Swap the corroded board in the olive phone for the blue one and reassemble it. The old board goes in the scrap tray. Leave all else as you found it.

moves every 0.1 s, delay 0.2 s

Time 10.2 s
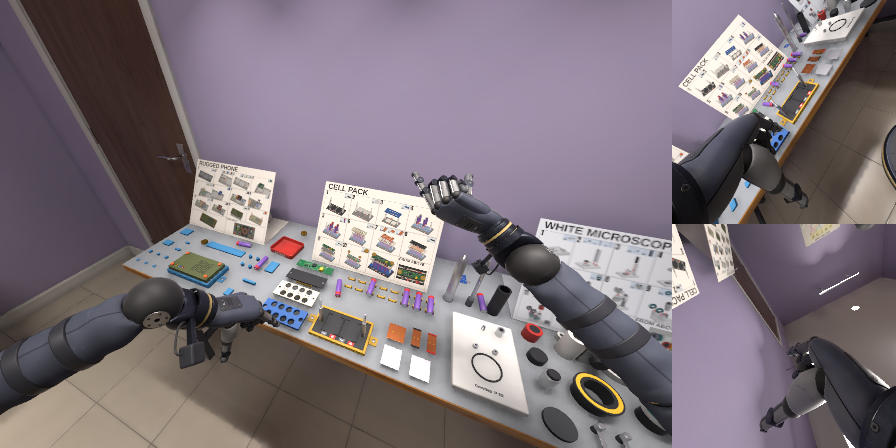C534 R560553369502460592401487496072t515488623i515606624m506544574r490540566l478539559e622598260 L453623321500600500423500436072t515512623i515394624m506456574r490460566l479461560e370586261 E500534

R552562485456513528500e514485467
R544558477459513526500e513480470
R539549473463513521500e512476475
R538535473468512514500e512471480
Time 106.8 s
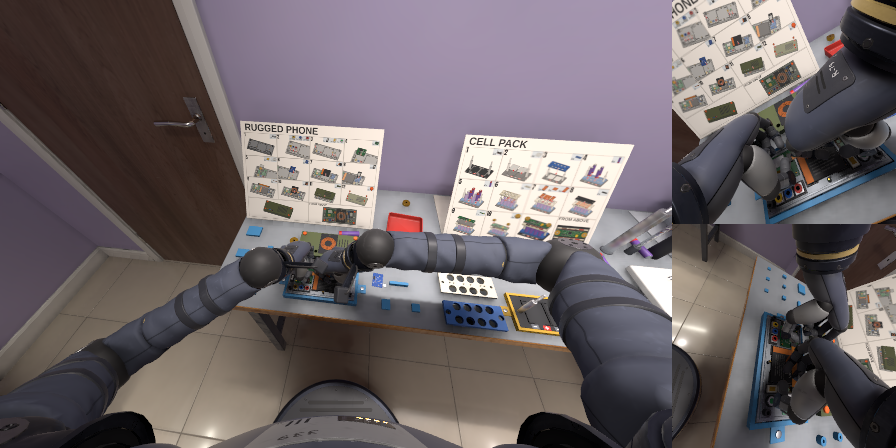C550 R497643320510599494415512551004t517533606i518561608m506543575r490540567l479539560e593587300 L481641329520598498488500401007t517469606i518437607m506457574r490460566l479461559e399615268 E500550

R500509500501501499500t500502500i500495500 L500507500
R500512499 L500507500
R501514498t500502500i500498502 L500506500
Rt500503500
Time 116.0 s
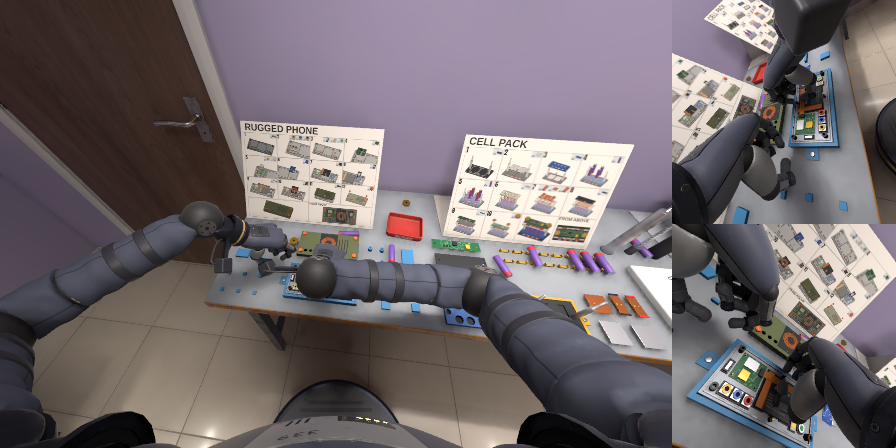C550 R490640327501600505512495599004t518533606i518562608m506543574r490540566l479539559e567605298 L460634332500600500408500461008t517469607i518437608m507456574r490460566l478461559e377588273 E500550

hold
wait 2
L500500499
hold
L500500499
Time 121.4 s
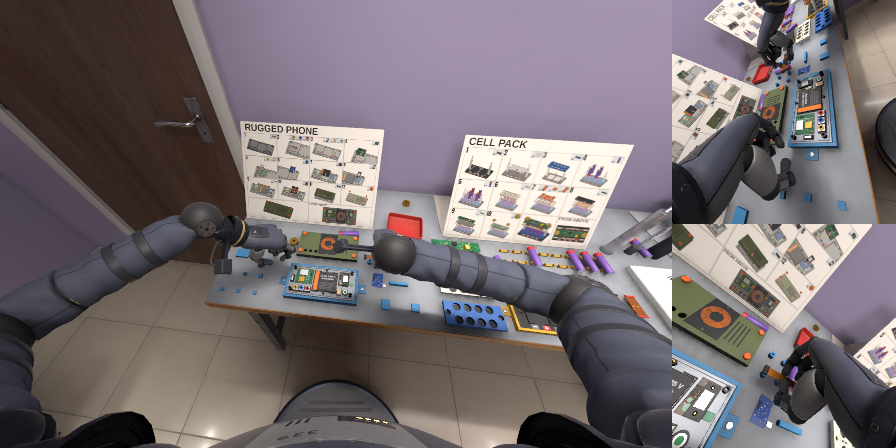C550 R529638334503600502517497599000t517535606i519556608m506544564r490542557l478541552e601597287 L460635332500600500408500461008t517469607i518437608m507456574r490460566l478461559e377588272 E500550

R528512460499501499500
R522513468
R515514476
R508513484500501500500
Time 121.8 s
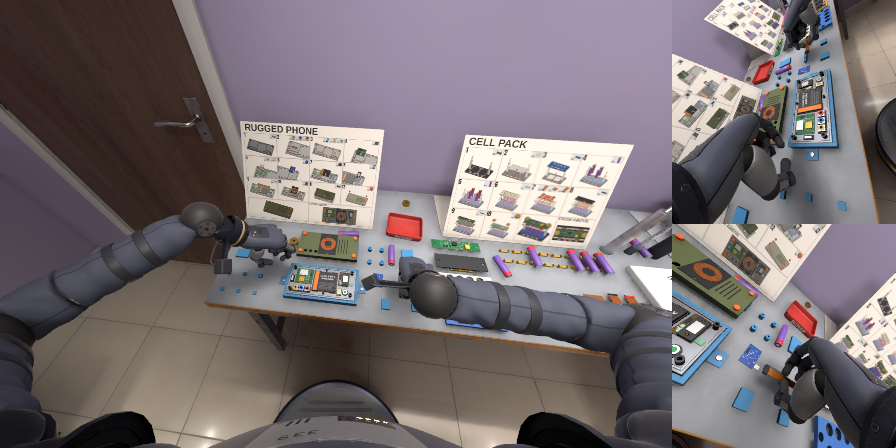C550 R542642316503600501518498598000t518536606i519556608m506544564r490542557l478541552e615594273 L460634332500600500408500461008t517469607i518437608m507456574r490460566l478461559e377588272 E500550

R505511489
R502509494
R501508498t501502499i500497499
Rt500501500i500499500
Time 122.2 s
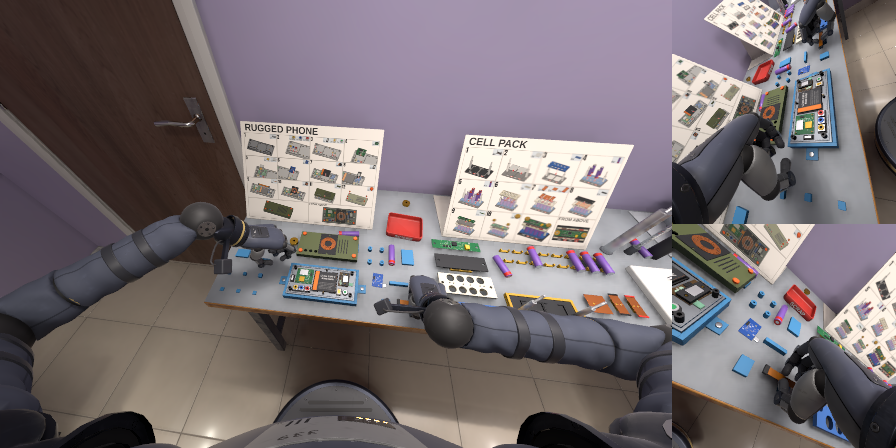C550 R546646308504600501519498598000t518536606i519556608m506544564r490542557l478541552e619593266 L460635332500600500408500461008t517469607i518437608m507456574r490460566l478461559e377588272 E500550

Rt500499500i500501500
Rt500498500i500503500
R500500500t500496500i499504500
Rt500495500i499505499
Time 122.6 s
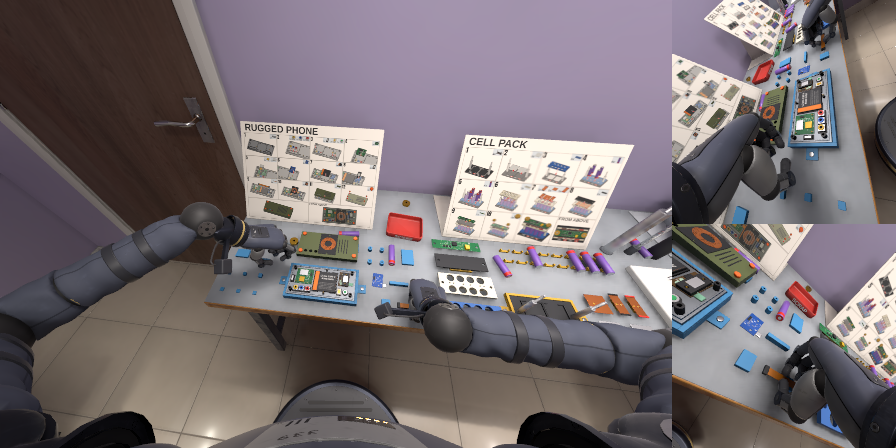C550 R547649307504600501519498598000t517535606i519556608m506544564r490542557l478541552e619594265 L460635332500600500408500461008t517469607i518437608m507456574r490460566l478461559e377588272 E500550

Rt500493501i499509499m500499505r500500503l500499502
Rt500495500m500500506r500500504l501497503
Rm500500506r500500504l500499505
Rm500500505r500500503l500500504
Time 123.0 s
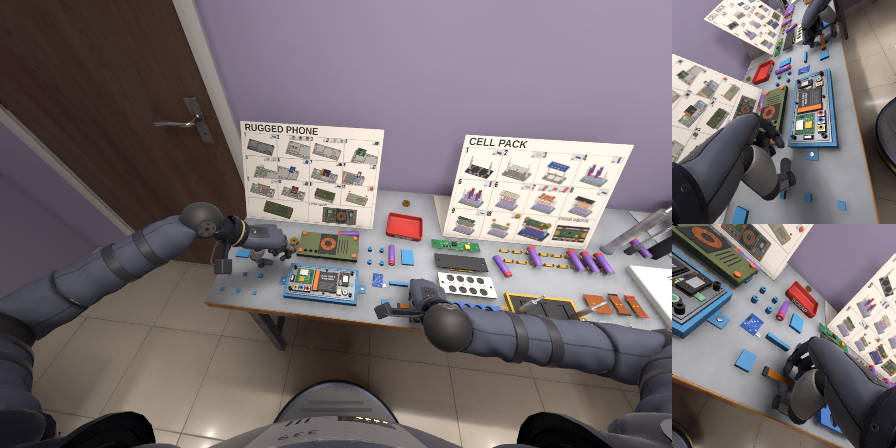C550 R547649307504600501519498598009t517530606i518563607m506544566r490542558l478541553e619594265 L460635332500600500408500461008t517469607i518437608m507456574r490460566l478461559e377588272 E500550

hold
Rm500500502r500500502l501500502
Rm500500501
Rm500500501r500499501
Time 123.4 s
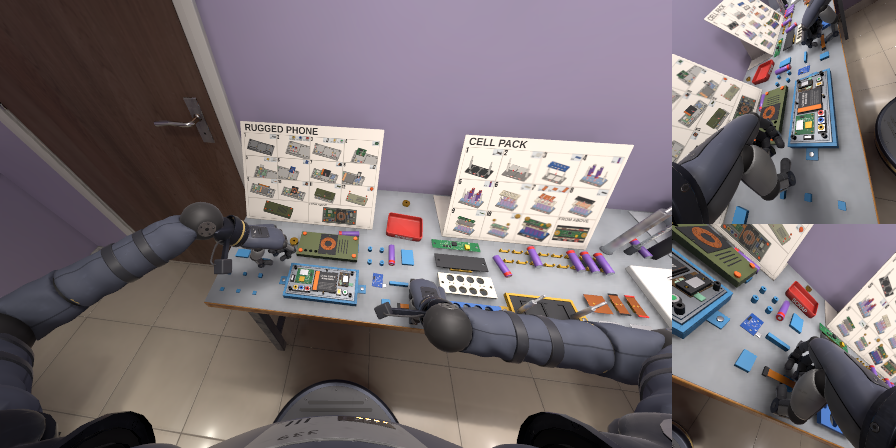C550 R547649307504600501519498598013t517527606i517567607m506544573r490542563l478539558e619594265 L460635332500600500408500461008t517469607i518437608m507456574r490460566l478461559e377588272 E500550

Rr500499501l500500501
hold
R500498500r500499501
R500496500
R500493500r500499501
R500492500
R500494500
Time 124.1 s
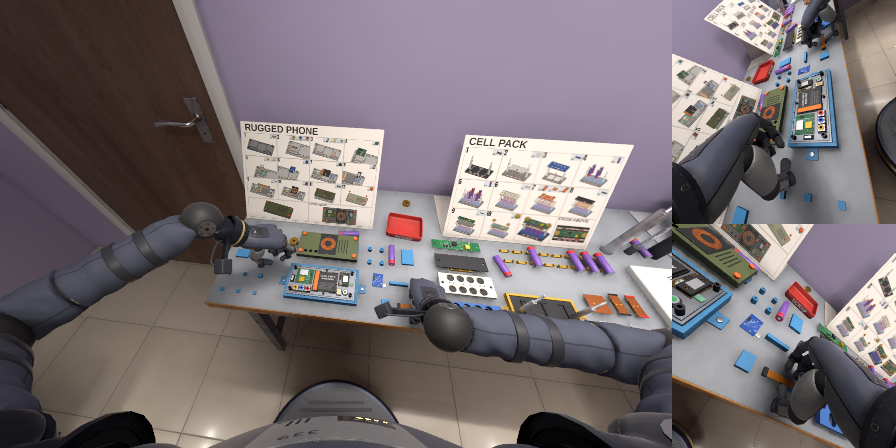C550 R547648307504600501519498598013t517527606i517568607m506544574r490541565l478539560e620594265 L460635332500600500408500461008t517469607i518437608m507456574r490460566l478461559e377588272 E500550

hold
hold
hold
hold
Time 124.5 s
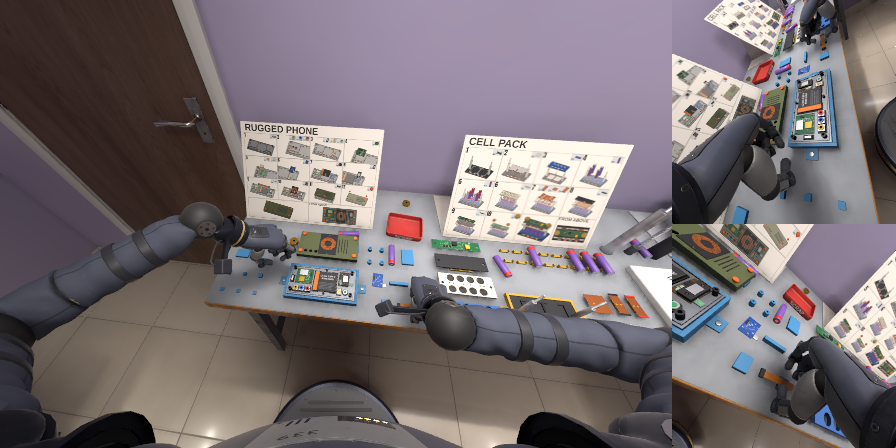C550 R547646307504600501519498598013t517527606i517568607m506544574r490540566l479539560e620593266 L460635332500600500408500461008t517469607i518437608m507456574r490460566l478461559e377588272 E500550

R498492504t499493500i499506500 L509501497501501501500t501497498i500502499
R495484510 L520502495502501501500t501490495i501509496m500500498r500499498l500499498
R488482523e489499523 L531503492503501502500t501496498i501504498m499500500r500500499l500499500
R480485536499499500500 L537504490505502503500t501490496i502509496m500500498r500500498l501499499
R475489544 L538506490505502504500t500504503i499496503m500500502r500500501l501500501
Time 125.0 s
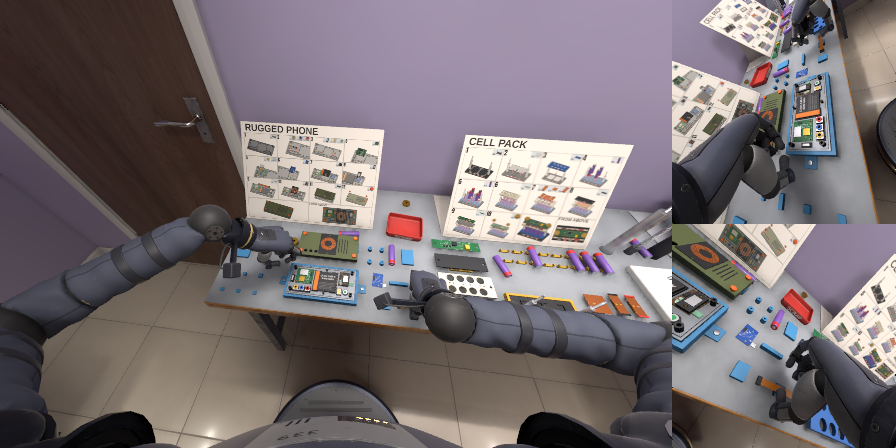C550 R546643309504600501519498598021t517522606i517572607m506544574r490540566l479539560e619593268 L464635331499600501408500462002t518465605i518440606m507456573r490460565l478461559e379590274 E500550

R472493545500499501500 L535507491505502503500
R471495545 L527507493504501502500
R471496545500499501500e468501531 L520507494503501502500r500500501
R470497545e467498530 L512508496
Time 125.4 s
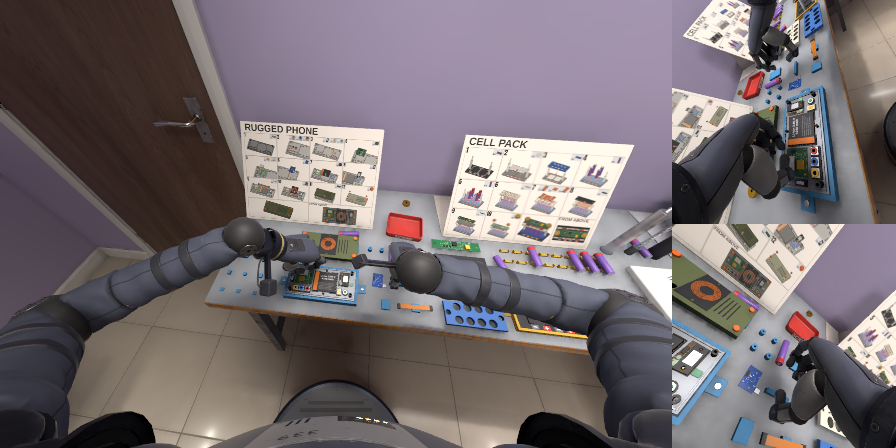C550 R534638329503600500518499598023t517520606i516573607m506544574r490540566l479539560e609595281 L480638326494599509407498465002t518465606i518440608m506456574r490460565l479461559e388597280 E500550

R468498543500499501500e465499527 L507509498501501501500
R462499531501498501500e463502523 L503506499
R460499515501498501500e465504518
R467500487500498501500e477508507
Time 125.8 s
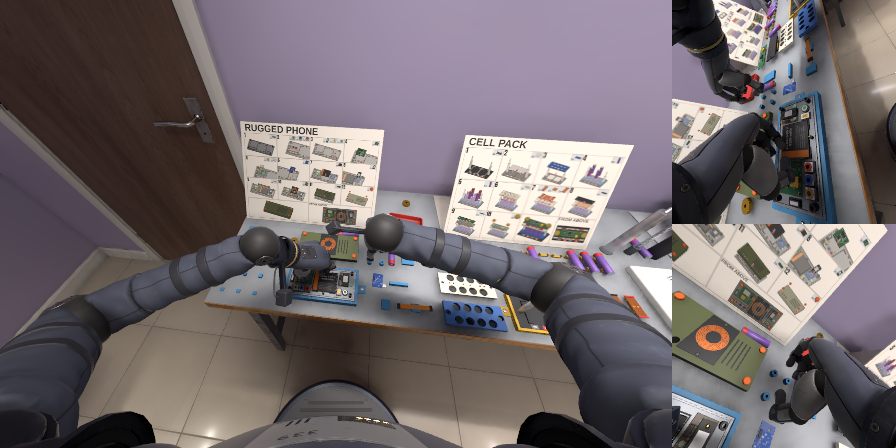C550 R521637347502600499516500599023t517520606i516573607m506544574r490540566l479539560e594595294 L485641325492599511406496465004t518466606i518439608m506456575r490460566l479461559e393600281 E500550

R478502463500498501500e489511497
R486504453500498501500e496513492
R490505457e497513492
R492507466
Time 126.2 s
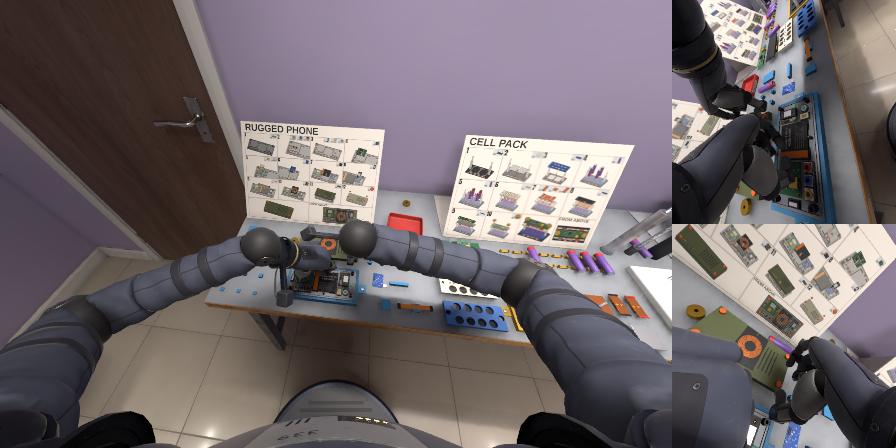C550 R509637342501600499514500599023t517520606i516574607m506544574r490540566l479539560e584598298 L485641325492599511406497465004t518466606i518439608m506456575r490460566l479461559e394601281 E500550

R494507475500499500500
R497507483
R500507489
R501504494
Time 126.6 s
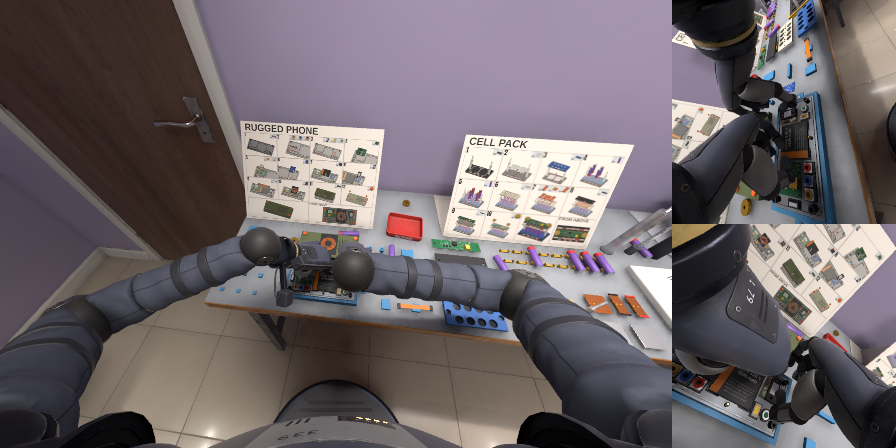C550 R505640326500600500512500599023t517520606i516574607m506544574r490540566l479539560e582603295 L485641325492599511406497465004t518466606i518439608m506456575r490460566l479461559e393601282 E500550

hold
hold
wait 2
R500503500 L500505500t500495500i501505500
R500506500500500501500 L500510500
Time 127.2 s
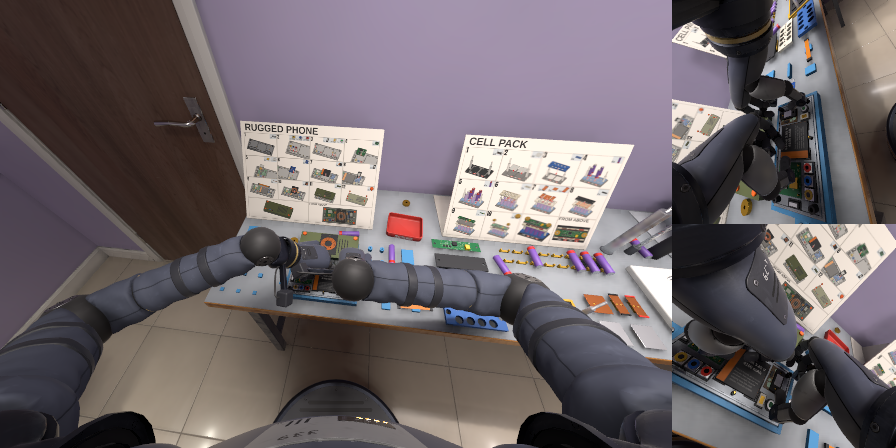C550 R505641324500600500512500599023t517520606i516574607m506544574r490540566l479539560e582604293 L485641325492599511406497465004t518466606i518439608m506456575r490460566l479461559e393601282 E500550

R500508500 L500513500i501505500
R501507500 L500512500500499500500i501505500
R500507499 L500513500i500505500
R500507499 L498516499t500499500
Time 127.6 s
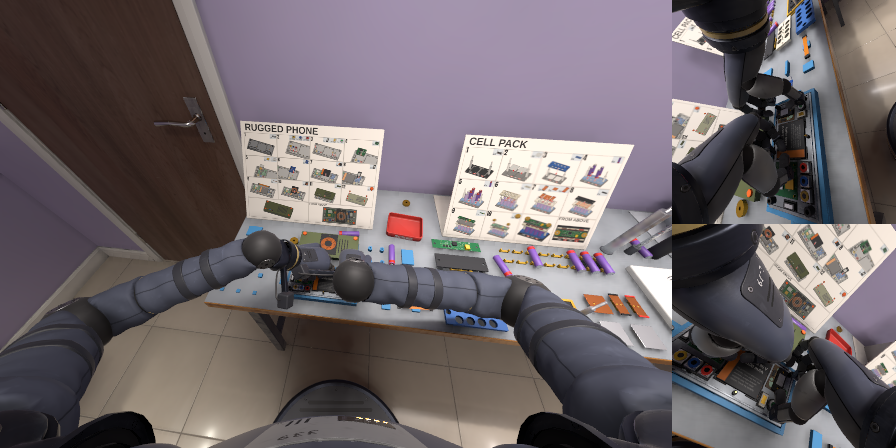C550 R505643324500600500512500599023t517520606i516574607m506544574r490540566l479539560e583605292 L485644325492599512406497465000t518462606i519444608m506456575r490460566l479461559e394602281 E500550

L497516498499500501500t500497501
L496516498
hold
hold
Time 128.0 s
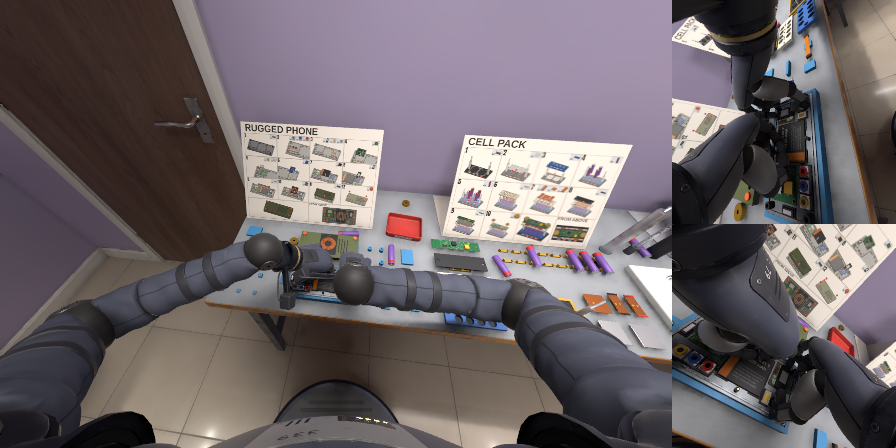C549 R505646324499600500512500599023t516520606i516574607m506544574r490540566l479539560e583606292 L486645327494599513406499465000t518461605i520449605m506456575r490460566l479461559e394603281 E500550

hold
Rt501504501i501495500 Lt500500501
Lt501500500i499499502m500500499r500500499
Ri500500501 Lt501498499i500501501m500500497r500500497l500500498
Rt500503499i500496499 Li500501501
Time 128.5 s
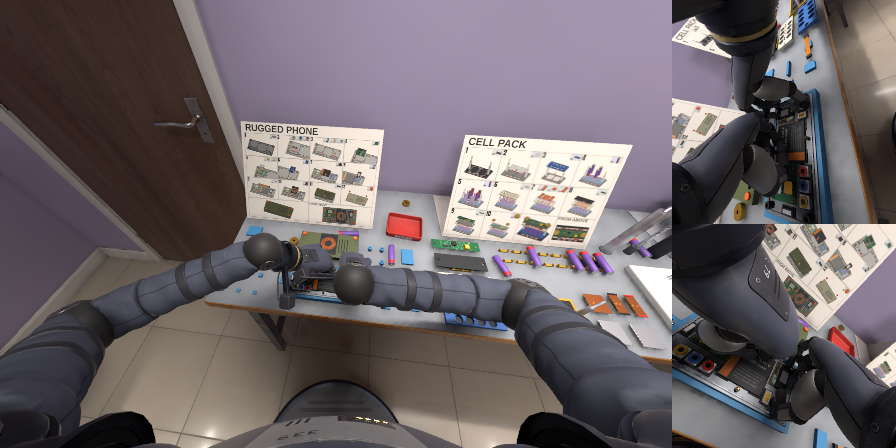C549 R505645324499600500512500599022t516521606i517572607m506544574r490540566l479539560e583606292 L486645327495599513406499465000t517460605i520449605m506456575r490460566l479461559e394603281 E500550

Rm500500499r500500499l500500499 Lm500500497r500500497l501500497
Ri501495498m500500498r500500498l500500498 Lm500500497r500500497
Lm500500497r500500497l501500498
Rm500500498 Lm500500497r500500497l500500498
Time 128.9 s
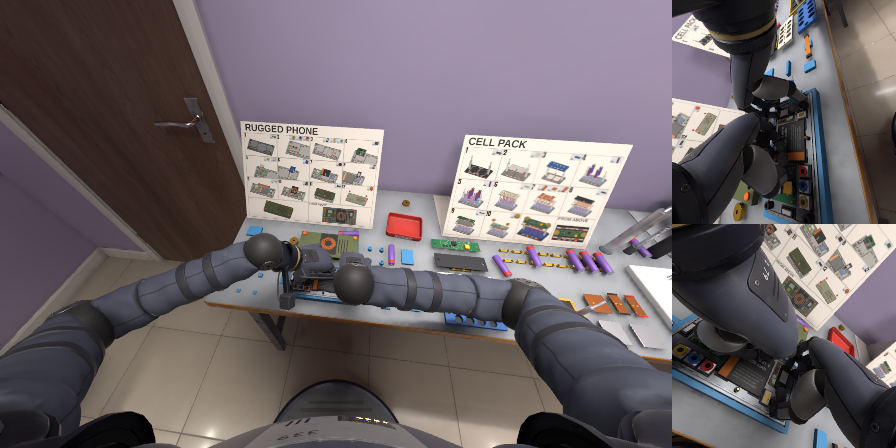C549 R505645324499600500512500599020t517523606i517571608m506544574r490540565l478539559e583606292 L486645327494599513406499465000t518461604i520449604m507456571r490460563l479461557e394603281 E500550

Rt500504499r500501499l501500499 Lm500500497l500500498
Rt500505499i501494498 Lm500500497r500499497l500500498
Lm500500497l500499498
Lm500500497r500499498l500499498
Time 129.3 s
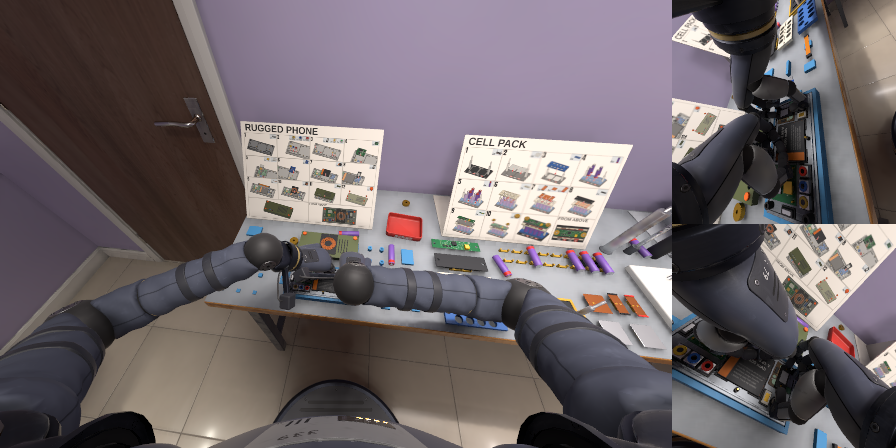C549 R505645324499600500512500599020t517523606i517571608m506544571r490540564l478539558e583606292 L486645327494599513406499465000t518461604i520449604m507456568r490460560l479460554e394603281 E500550

Rt500507498i501492497m500500499r500500499l500501499
Lm500499498r500499499l500499499
Rt500508498i501491497m500500498r500500499
Lr499499499l500499499
Rt501510497i502489496r500500499l500500499 Lr499499499
hold
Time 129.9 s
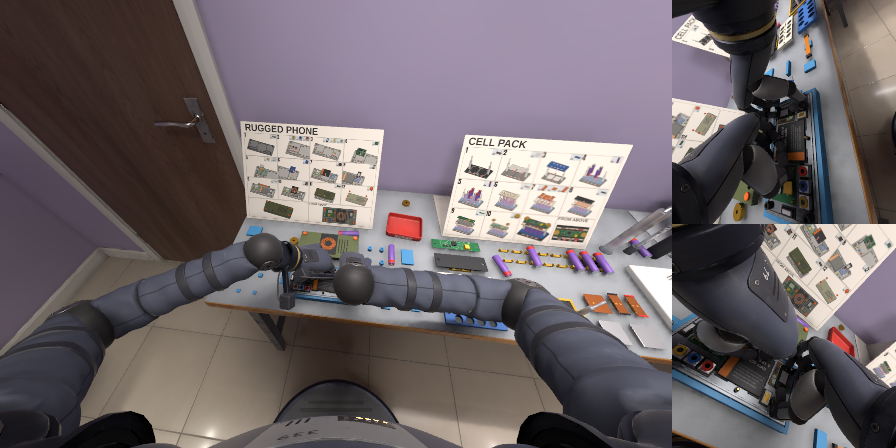C549 R505645324499600500512500599020t517523606i517571608m506544570r490541562l479540556e583606292 L486645327494599513406499465000t518461604i520449604m507455563r490458557l478459551e394603281 E500550

hold
Rt500512497i502488496m500500499r500500499 Lr500499500
Ri502487495
Rt500513496i502486495l500500499
hold
Rt501514496i503485494m500500499r500501499
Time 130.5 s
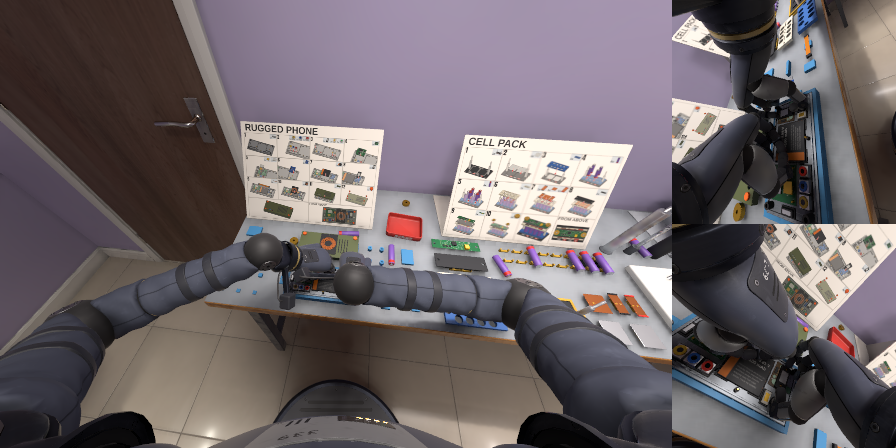C549 R505645324499600500512500599019t517523606i517571608m506544568r490541561l478540555e583606292 L486645327494599513406499465000t518461604i520449604m507455563r490457556l478458551e394603281 E500550

hold
Rt501515495i503484493
hold
R499500501t500517494i502483492r500500499l501500499
R499498501
R499496501t501518493i503482491m500500499
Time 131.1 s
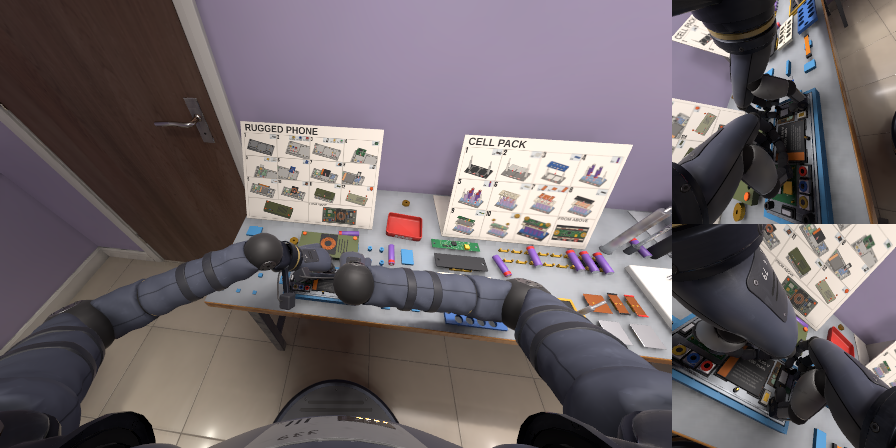C549 R506645324500600500512500599019t517523606i518571608m506544567r490542560l478540555e583606292 L486645327494599513406499465000t518461604i520449604m507455563r490457556l478458551e394603281 E500550

hold
Rt501519492i503480490
hold
hold
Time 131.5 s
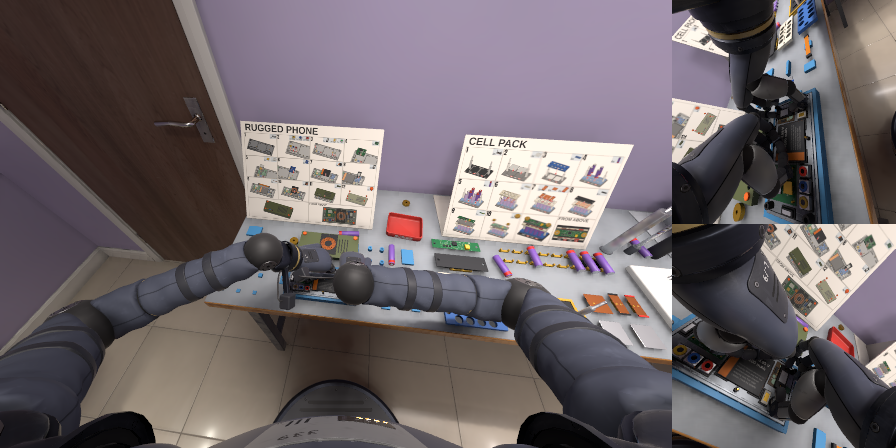C549 R506645324500600500512501599019t517523607i517571608m506544567r490542559l479540554e583606292 L486645326494599512406499465000t518461604i520449604m507455563r490457556l478458551e394603280 E500550

Rt501521491i504479489m500501499r499501499l500501499
R500501502
R500502503
Rt501523490i504478488m500500499r500500499
hold
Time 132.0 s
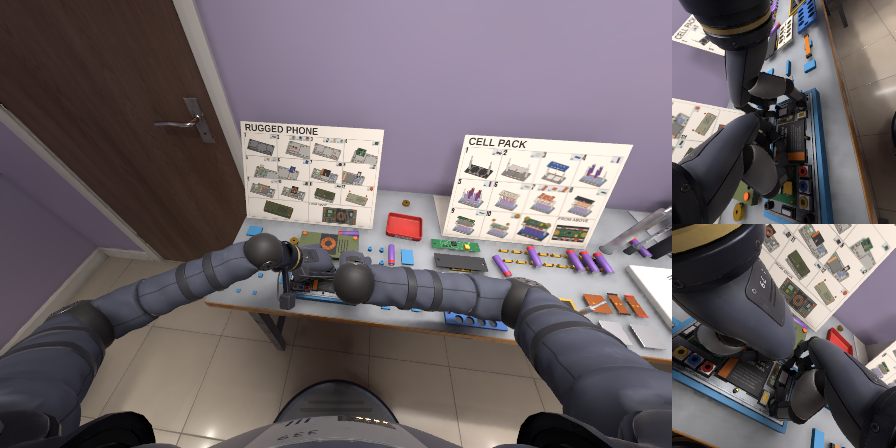C549 R505644324500600500512500599020t517523607i517571608m506544566r490542559l479541553e583606292 L486646326494599513406499465000t518461604i520449604m507455563r490457556l478458551e394603281 E500550

Rt502524489i505477487
hold
Rt502525488i505476486m500500499r500501499l500500499 L496513498
R500498502t501522490i504479489r500501498 L496508498t500499501i499499503m500500502r500501502l500501501
R500495502t501517493i503483492m500500498l500501499 L496502498t500503502i499494504m500501504r500502506l501502505
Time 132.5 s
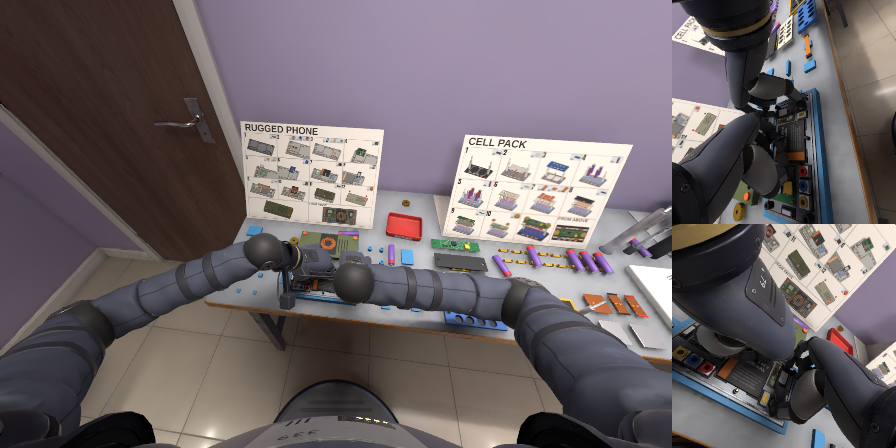C549 R505644325500600500512500599020t517523607i517571608m506545565r490542558l478541553e583606292 L486645327494599513406499465000t518461604i520449604m507455563r490457556l478458551e394603281 E500550

R499490502t500514494i502486494l500501499e499494505 L496496498t500506502i499491504m500501509l500501505
R499488500t500512495i502488495e499493506 L495490500i499492503m500501505r500501507l501501507
R500492499t500511496i502489496 L484487504498499499500i499494502m499500506r500501505
Rt500509496i502490496 L470487507496498498500i499498500m499500504l501501503
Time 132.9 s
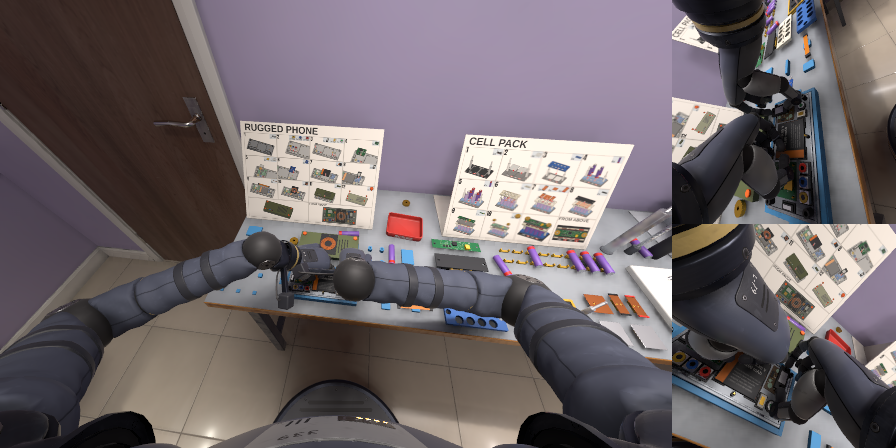C550 R505641324499600500512500599020t517523607i517571608m506545563r490543556l478542551e583605293 L485644325493599511406497465000t518465606i519442607m507456569r490459562l478460556e394602280 E500550

Rt500509497i501491497 L459486511495498496500
Rt500508497i501492497 L455485512494498495500
L457487512494498496500i500501500
Rt500507498 L465489509495499497500
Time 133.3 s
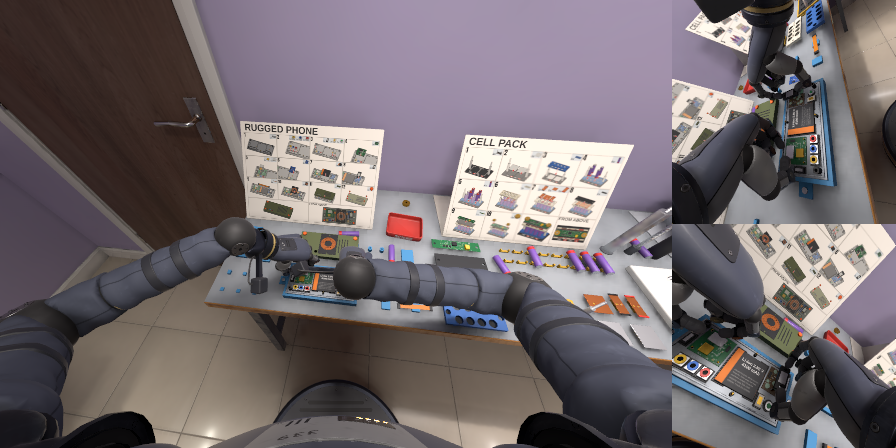C550 R505640324500600500512500599020t517523607i517571608m506545563r490543556l478542551e583604294 L472638329497600506407499463004t518466606i518438608m506457574r490460566l479461560e385595277 E500550

L480494505
Ri500493497 L493498502
R500500500
Ri501493497
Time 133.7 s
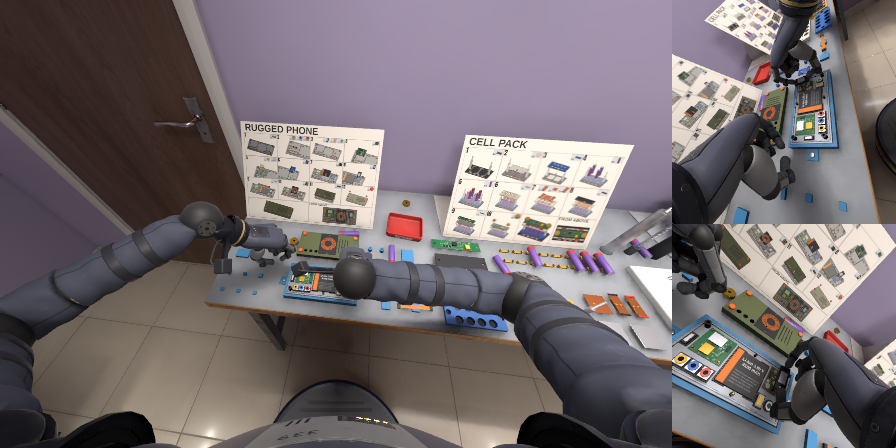C550 R505640324500600500512500599020t516523607i517571608m506545563r490543556l478542551e583604294 L460634332501600500408501461004t518467606i518439608m506457574r490460566l479461560e377588272 E500550

L501500500500499500500
hold
hold
hold
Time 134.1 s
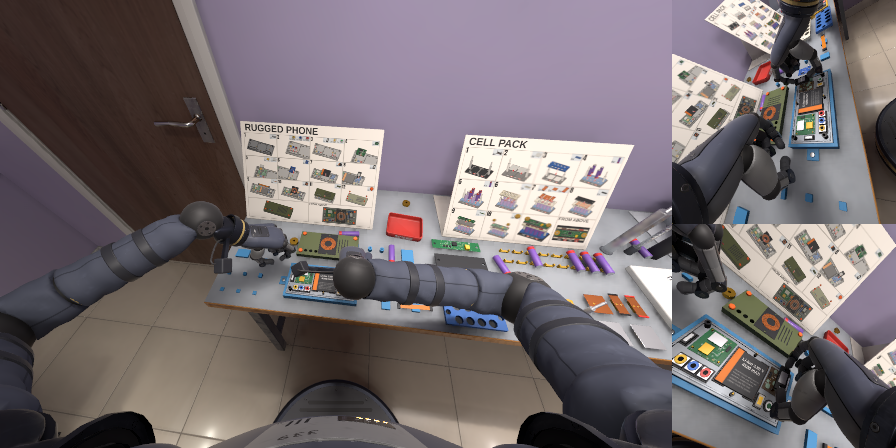C550 R505640324500600500512500599020t516522607i517571608m506545563r490543556l478542551e583604294 L460634332500600500408500461004t518467606i518439608m506457574r490460566l479461560e377588272 E500550

hold
hold
R500499499
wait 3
R508495496
R518491491
